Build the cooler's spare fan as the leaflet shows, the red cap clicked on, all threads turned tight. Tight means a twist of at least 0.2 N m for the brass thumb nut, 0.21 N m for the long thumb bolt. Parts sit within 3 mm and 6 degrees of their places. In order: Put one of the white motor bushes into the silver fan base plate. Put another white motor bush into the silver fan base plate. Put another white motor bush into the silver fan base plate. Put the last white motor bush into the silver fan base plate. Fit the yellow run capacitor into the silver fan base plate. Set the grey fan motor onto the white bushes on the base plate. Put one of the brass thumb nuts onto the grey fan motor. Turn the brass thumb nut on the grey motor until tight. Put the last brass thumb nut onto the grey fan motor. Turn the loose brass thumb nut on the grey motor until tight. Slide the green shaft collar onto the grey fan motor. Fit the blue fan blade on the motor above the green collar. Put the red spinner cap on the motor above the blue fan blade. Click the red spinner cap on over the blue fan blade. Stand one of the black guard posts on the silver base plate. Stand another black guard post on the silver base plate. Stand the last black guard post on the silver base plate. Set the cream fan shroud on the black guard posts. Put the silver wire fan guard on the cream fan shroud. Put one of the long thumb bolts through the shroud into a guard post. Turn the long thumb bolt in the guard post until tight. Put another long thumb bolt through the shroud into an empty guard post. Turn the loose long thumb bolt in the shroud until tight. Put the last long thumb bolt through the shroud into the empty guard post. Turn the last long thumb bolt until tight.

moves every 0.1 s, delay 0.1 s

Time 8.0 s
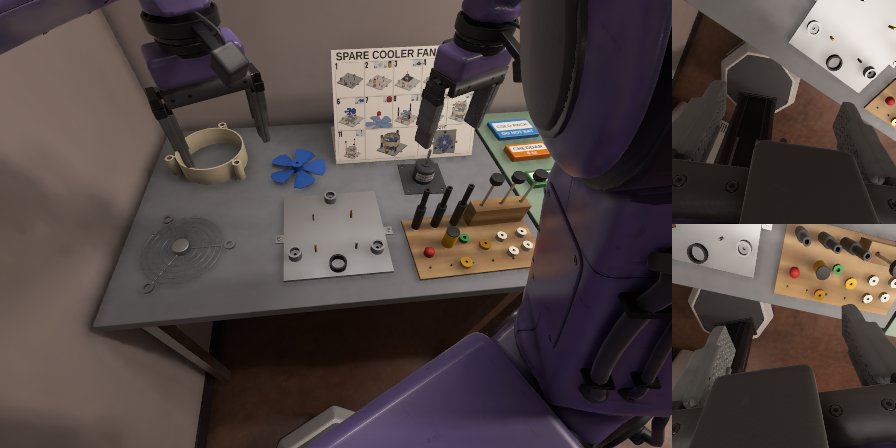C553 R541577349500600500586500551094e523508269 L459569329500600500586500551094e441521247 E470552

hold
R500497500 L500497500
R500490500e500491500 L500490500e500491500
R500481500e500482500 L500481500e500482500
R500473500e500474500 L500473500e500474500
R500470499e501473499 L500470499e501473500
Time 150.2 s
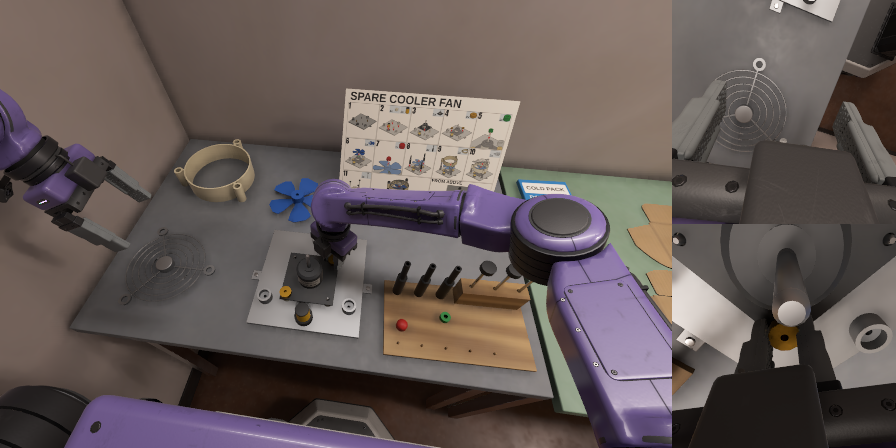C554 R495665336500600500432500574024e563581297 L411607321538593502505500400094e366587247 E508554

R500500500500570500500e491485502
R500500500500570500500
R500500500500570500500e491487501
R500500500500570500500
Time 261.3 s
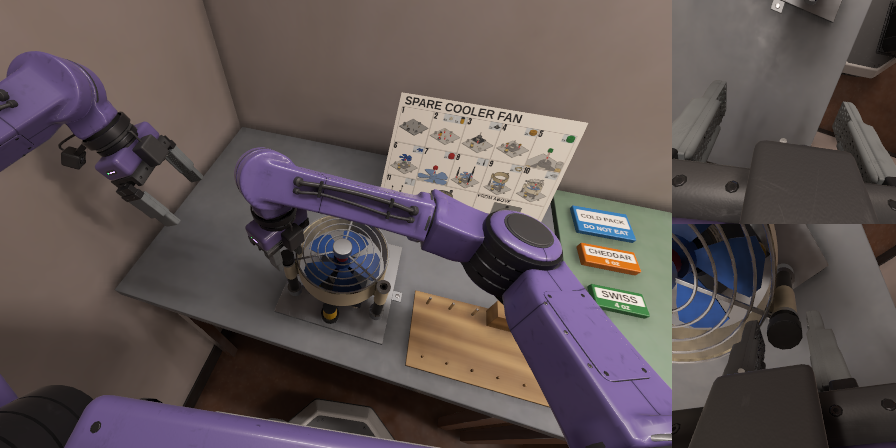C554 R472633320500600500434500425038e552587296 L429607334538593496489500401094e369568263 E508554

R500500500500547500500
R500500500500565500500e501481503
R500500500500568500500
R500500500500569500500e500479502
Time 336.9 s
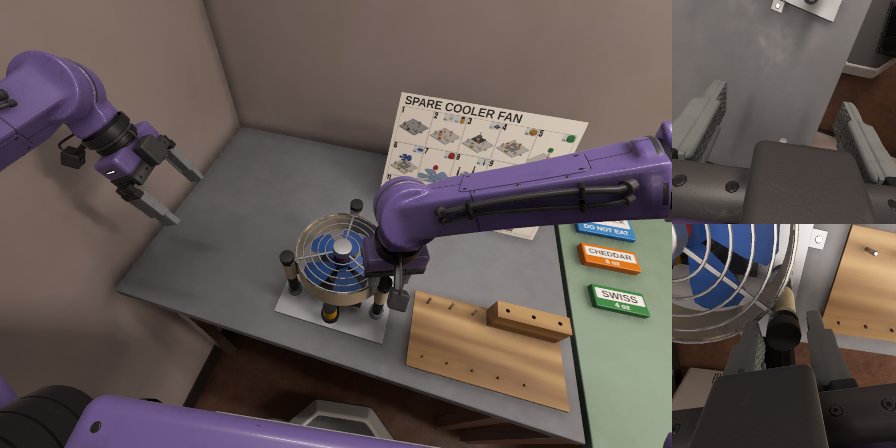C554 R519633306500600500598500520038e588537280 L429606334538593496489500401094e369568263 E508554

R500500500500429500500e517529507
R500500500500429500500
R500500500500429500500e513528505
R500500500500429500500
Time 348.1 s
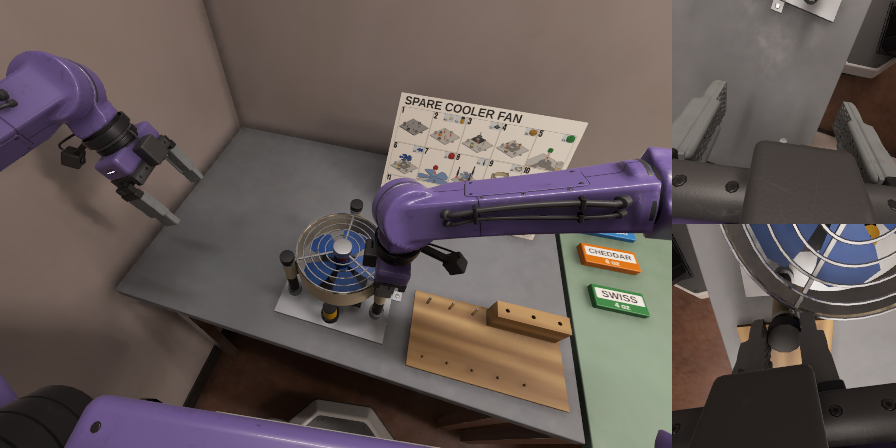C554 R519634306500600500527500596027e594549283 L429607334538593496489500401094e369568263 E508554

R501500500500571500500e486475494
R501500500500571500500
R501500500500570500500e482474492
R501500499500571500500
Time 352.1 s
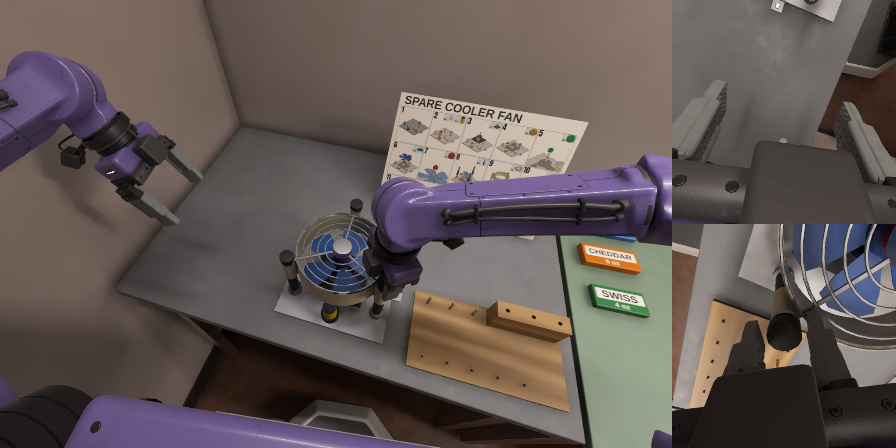C554 R519634306500600500457500590038e596552283 L429606334538593496489500401094e369568263 E508554

R500500499500429500500e507525503
R500500500501429500500
R500500500500429500500e506526502
R500500500500430500500
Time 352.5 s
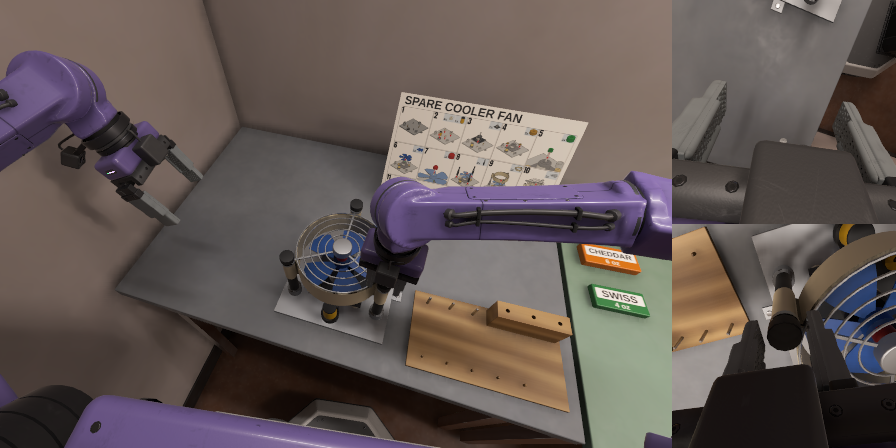C554 R519634306500600500403500525038e598561285 L429606334538593496489500401094e369568263 E508554

R500500500500430500500
R500500500500429501500e504522500
R500500499500429500500
R500501499500429500500e503525500
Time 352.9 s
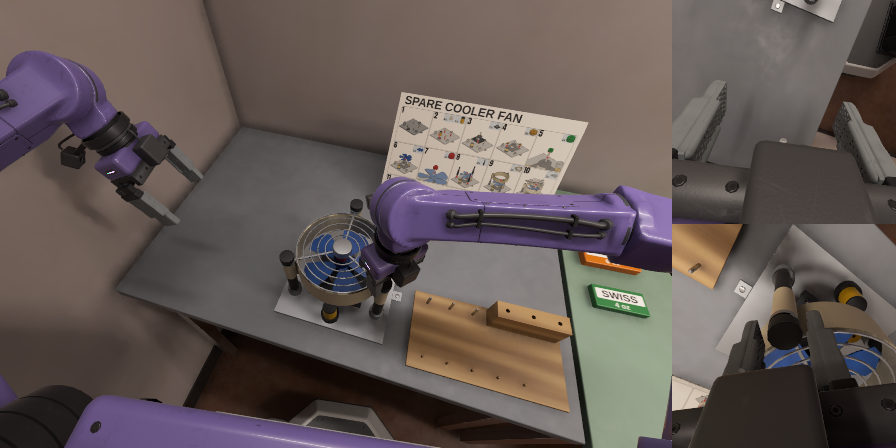C554 R519634306500600500419500441038e600569285 L429606334538593496489500401094e369568263 E508554

R501500500500429500500
R500501500500429500500e501526499
R500500500500433500500
R500500500500454500500
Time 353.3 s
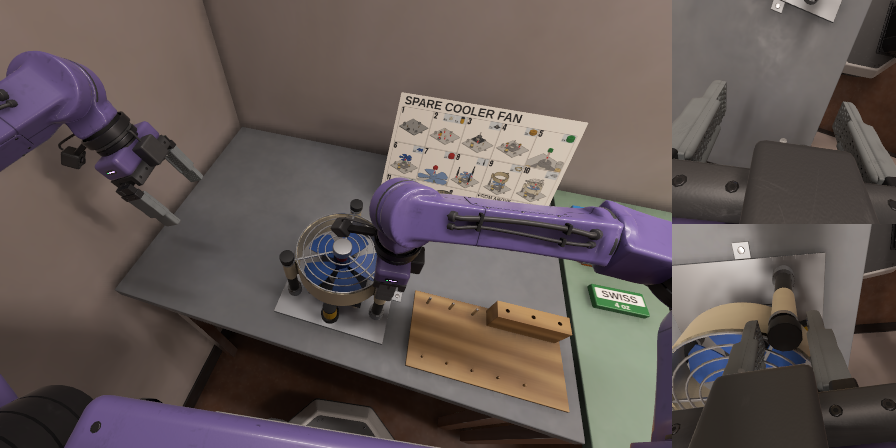C554 R519634306500600500493500400038e600577285 L429607334538593496489500401094e369568263 E508554

R500500500500477500500
hold
hold
hold
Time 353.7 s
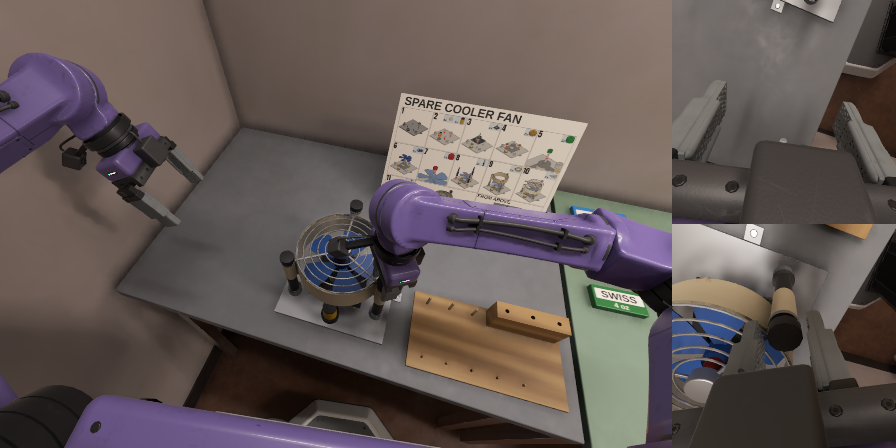C554 R519634306500600500524500403038e600581285 L429607334538593496489500401094e369568263 E508554

hold
hold
R501500499
hold
hold
R500500500
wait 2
R500500500500523500479e499495501
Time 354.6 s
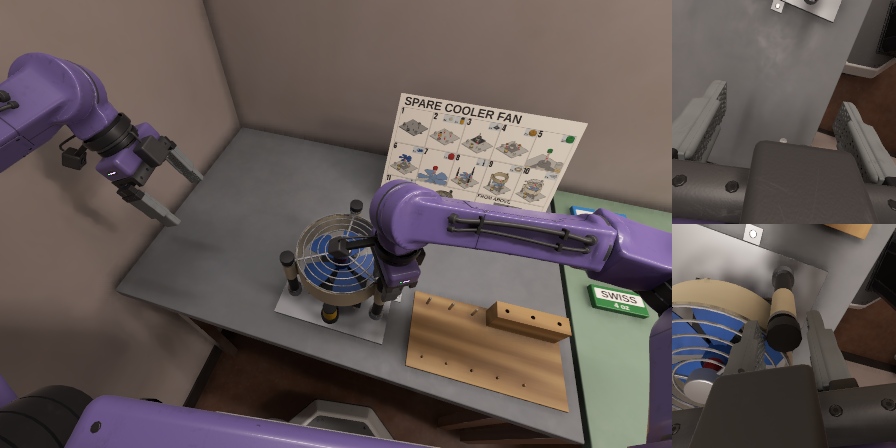C554 R519634306500600500523500403038e600581285 L429607334538593496489500401094e369568263 E508554

R500500500500547500500
R500500500500565500500e500482501
R500500500500568500500
R500500500500568500500e500481500
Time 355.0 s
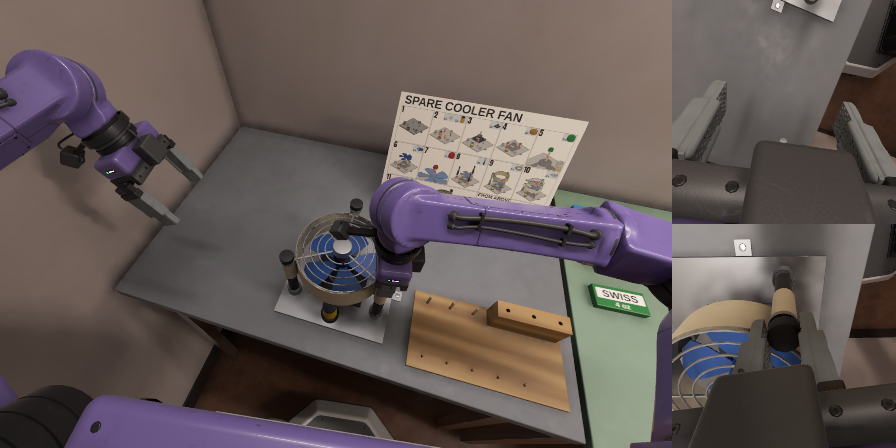C554 R519633306500600500479500402027e600576285 L429606334537593496489500401094e369568263 E508554

R500500500500568500500
R500500500500568500500e500480499
R500501500500568500500
R500501500500568500500e497479499
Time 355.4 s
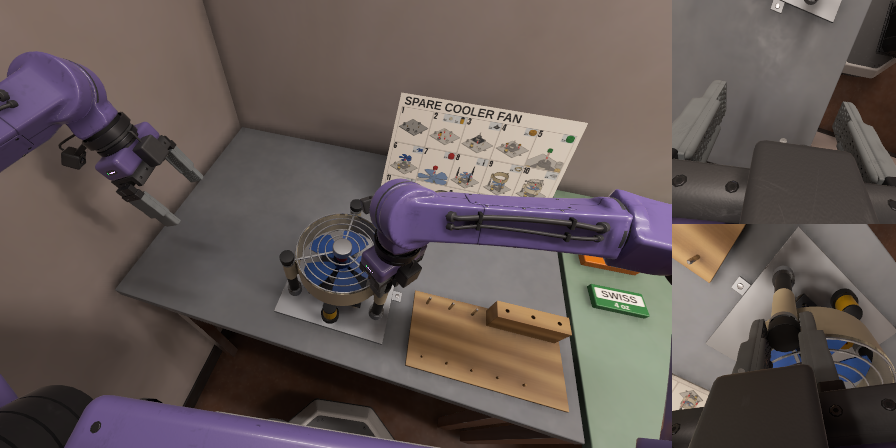C554 R519634306500600500413500451027e600569285 L429607334538593496489500401094e369568263 E508554

R501501500500568500500
R501501500500567500500e495481499
R501501500500567500500
R501501500500568500500e495481498
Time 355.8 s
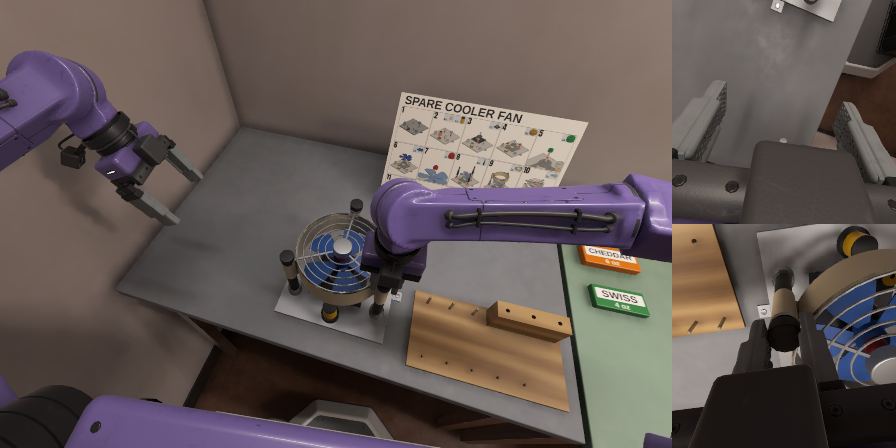C554 R519634306500600500405500532027e598561285 L429606334538593496489500401094e369568263 E508554

R501501500500568500500
R501501500500568500500e493478497
R501501500500568500500
R501501500500568500500e489478497
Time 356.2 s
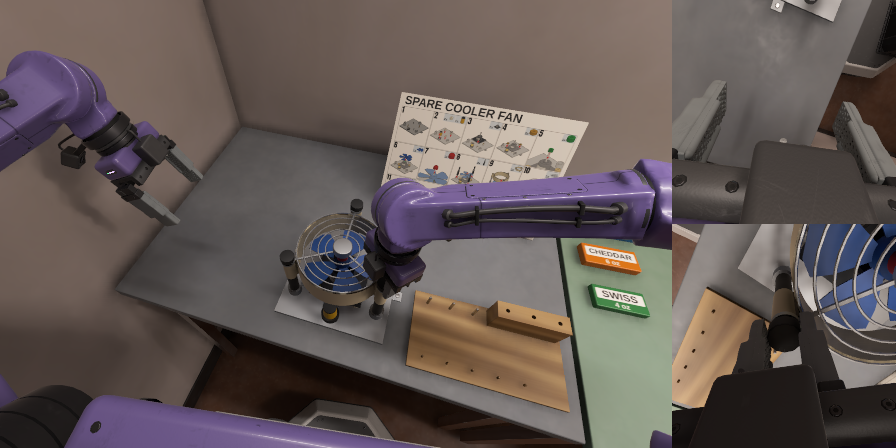C554 R519634306500600500460500592027e596553284 L429606334538593496489500401094e369568263 E508554

R501501500500568500500
R501501500500568500500e488476495
R501501500500568499500e486476495
R501501499499568499500
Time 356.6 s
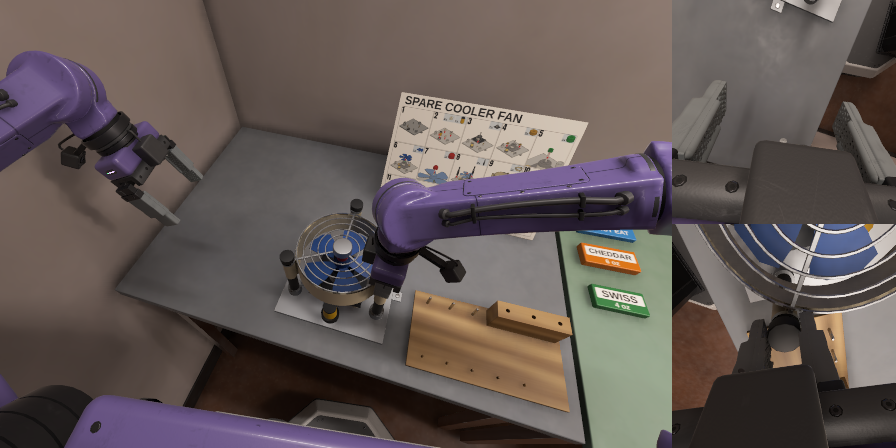C554 R519634306499600500542500591027e592545282 L429607334538593496489500401094e369568263 E508554

R501501499499567500500e482475493
R501501499500567500500e480473492
R501501499500568500500
R501501499500568500500e476474491
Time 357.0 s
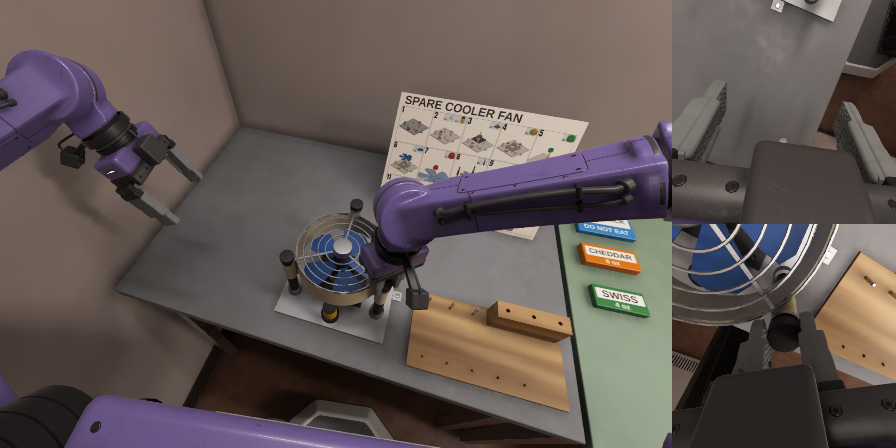C554 R519634306500600500596500530027e586536280 L429606334538593496489500401094e369568263 E508554

R501501499499568500500
R501501499499568500500e473476489
R501501499500568500500
R500501499500568499500e468478486
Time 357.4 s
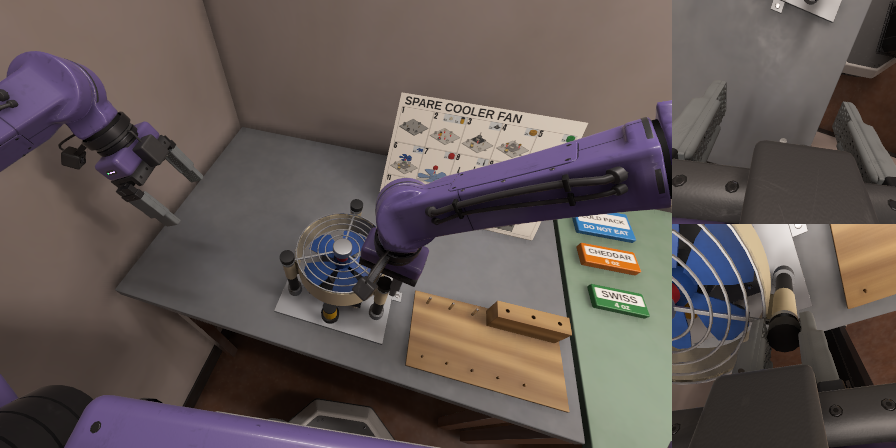C554 R519634306500600500586500448027e577526276 L429607334538593496489500401094e369568263 E508554

R500501499500564499500
R500500499500545500500
R500500500500523500500
hold
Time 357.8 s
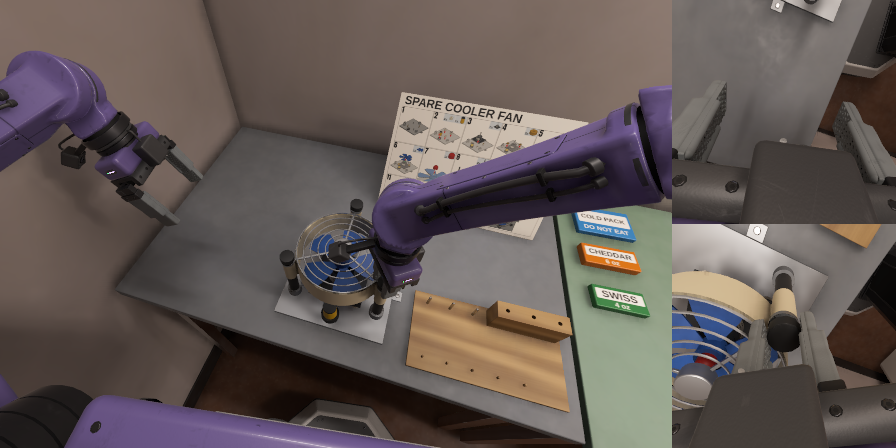C554 R519634306500600500527500404027e567519271 L429607334538593496489500401094e369568263 E508554

R501500500500502500500
hold
hold
R501500500500501500511
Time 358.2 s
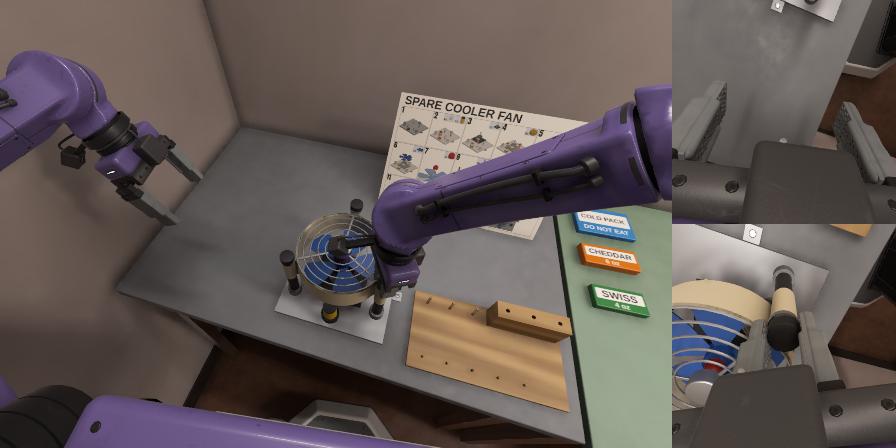C554 R519634306500600500522500402027e566519270 L429606334538593496489500401094e369568263 E508554

hold
hold
hold
R500499499
R503492496
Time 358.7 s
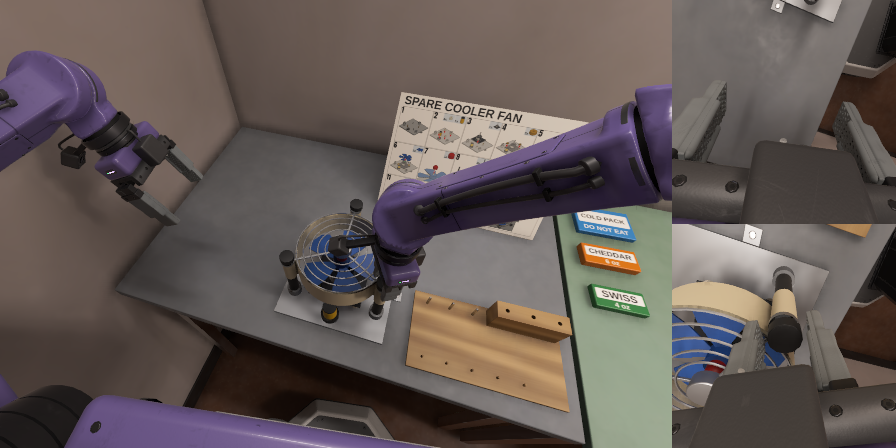C554 R519634306500600500521500402038e565519270 L429606334537593496489500401094e368568263 E508554

R508484492
R516475487e524488478
R522470482500499500500
R524468479
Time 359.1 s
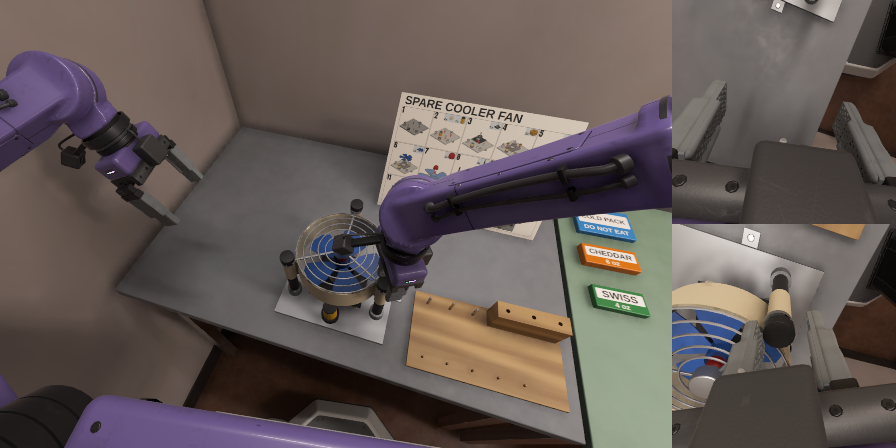C554 R522630304500600500521500402038e569516266 L429607334538593496489500401094e369568262 E508554

R523472480500499500522
R518479484
R513485489
R507492494
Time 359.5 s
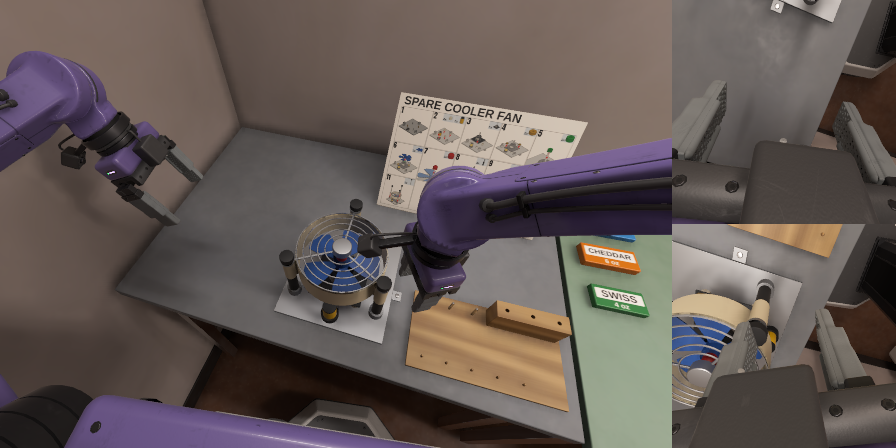C554 R529620297500600501522501402060e580512255 L429606334538593496489500401094e368568263 E508554

hold
hold
hold
hold
hold
